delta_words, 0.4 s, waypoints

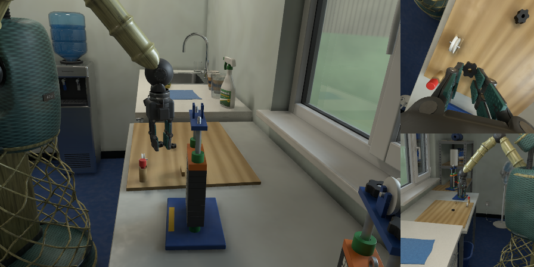R -114 383 924, 2 100 0, 92 -2 40, 28. Base. Camera 494, 1 35 94, 100 -4 0

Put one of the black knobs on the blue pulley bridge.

R right 34 up 118 near 76 tipnear 2 ccw 10 tipright 2 close 11 B500500500
